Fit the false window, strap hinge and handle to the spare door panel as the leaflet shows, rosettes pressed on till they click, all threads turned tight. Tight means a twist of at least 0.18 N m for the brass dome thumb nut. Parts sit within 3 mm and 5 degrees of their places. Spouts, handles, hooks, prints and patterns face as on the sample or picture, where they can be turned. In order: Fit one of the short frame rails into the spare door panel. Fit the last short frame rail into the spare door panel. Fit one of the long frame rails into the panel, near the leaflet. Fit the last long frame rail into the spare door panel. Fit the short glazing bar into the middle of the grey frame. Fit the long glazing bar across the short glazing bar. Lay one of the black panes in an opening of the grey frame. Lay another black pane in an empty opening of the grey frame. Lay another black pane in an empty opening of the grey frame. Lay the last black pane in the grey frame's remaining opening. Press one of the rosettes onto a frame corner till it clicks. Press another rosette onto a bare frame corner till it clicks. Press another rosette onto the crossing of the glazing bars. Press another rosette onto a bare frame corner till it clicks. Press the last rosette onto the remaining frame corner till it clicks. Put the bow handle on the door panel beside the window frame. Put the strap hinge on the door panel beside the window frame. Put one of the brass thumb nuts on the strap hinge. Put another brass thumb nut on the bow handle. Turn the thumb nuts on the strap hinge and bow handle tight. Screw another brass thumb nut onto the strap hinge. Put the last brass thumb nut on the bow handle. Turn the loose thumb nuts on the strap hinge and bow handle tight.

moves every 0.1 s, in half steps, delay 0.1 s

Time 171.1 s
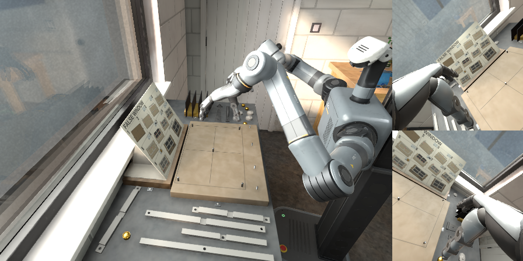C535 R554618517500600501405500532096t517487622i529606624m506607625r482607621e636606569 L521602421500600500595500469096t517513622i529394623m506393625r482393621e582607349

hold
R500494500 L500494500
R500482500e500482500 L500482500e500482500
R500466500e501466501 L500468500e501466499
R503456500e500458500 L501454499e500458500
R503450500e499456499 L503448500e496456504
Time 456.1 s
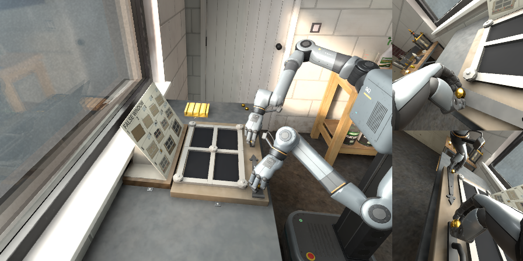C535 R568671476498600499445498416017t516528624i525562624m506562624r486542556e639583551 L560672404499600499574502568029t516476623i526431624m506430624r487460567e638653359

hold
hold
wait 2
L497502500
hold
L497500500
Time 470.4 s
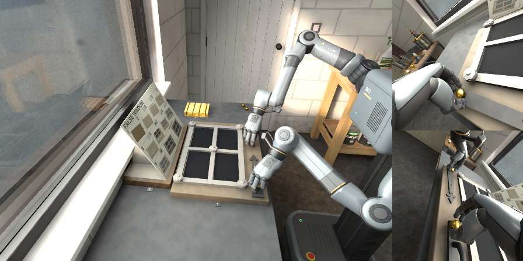C535 R568672476498600499446498416028t517525623i526569624m506569624r487540566e636570542 L560672404499600498574502568028t517475623i526431624m506431624r487459566e636650356

hold
hold
L499500499
hold
hold
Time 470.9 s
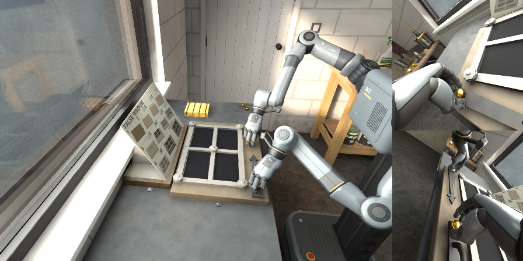C535 R568672476499600499446499416028t517525623i526569624m506569624r487540566e635570542 L560672404499600498574502568028t517475623i526431624m506431624r487459566e636650356

Re505514512
Ri500501500e508524521
Rt500504500i500497500m500496500 L500500500501502501500t500496500i500504500m500504500
R500498500500502500500
R501498499500506500500t500504500m500496500e501494499 L501500499500506500500i500504500m500504500
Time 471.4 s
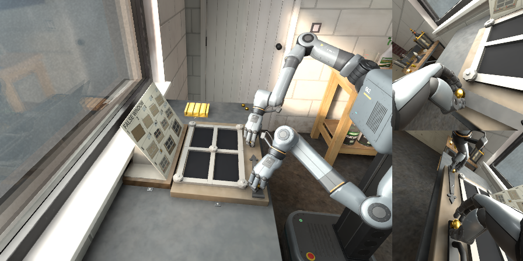C535 R568672476499600499445499416023t517527623i525567624m506566624r487540566e636573544 L560672405499600499574502567023t517473623i525434624m506434624r487459566e636650356

R500500497500508500500t500499500i500496500m500496500e501498501 L501500499500508500500t500502500i500504500m500504500
R499500499500514500500e503502505 L500500500500514500500t501495499i500502499m500502499
R501500499500522500500i500496500 L500500500500524500500t502482495i499508497m500507497r500500498
R504500496499536499500t501507499i500499500 L500500500500538500500t503471489i499513495m500511494r500500497e515482460
R504500496499554499500t502519495i500495498m500494497r500500498 L501498499500554500500t503470488i499515495m500512494
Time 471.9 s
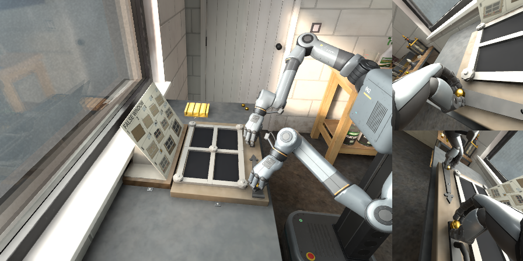C535 R569672475499600500431499428020t517526623i525562624m506563624r487540566e638577548 L560673405499600499586502551016t517470623i525436624m506438623r487459565e638647350

R501500499500564500500t503529490i499490496m500488494r500500497e516566530 L501498499500564500500i499515495m500512495r500500497
R499500499501576501500t504530488i499488495m500484492 L499498499500574500500r500500497
R497498497501590501500i499487496m500482492r500500497 L500498497500590500500e533446433
R496498499499602501500m500481492r500500497 L500500497500600500500i499515495r500500497
R497498500500606500500t503528489e452526452 L499500499501604501500
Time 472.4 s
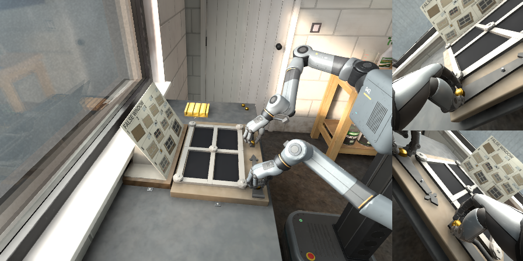C535 R568672475499600500400499498014t517531623i525560624m506564624r487540562e637592550 L560673405499600499597501475015t517469622i525436624m506438623r487459561e646635333

R500500500501602499500t503526490i499489496m500483493r500500497 L500500497503602500500t503473489r500499497
R500500500503600500500t502523491i499491496m500486494 L500500497501600499500
R501500501501590499500t501518494i499493497m500488495r500501497e455522436 L500500500500590500500t503475490i499515495m500512495r500499498
R504500501501566499500t501516495i500494498m500489496 L500498500500566500500
R506500500501540499500t501515495m500487495r500501498 L500498500500540500500i499514495m500511495r500499499
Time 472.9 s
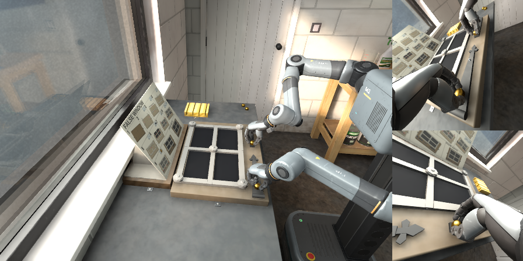C535 R568672475498600501433498574015t517531623i525561624m506565625r487541558e625598534 L560673404499600501546502411015t517469622i525436624m506438623r487458557e642622329

R506500500501518499500m500487495r500501499 L500498500500518500500t502475491
Rr500501499 L501498501
R506500500500500497500t501517494i499492497m500486494r500501499 Lt501476491i499514496
Rt501518494i499491497m500485494
Rt501519494
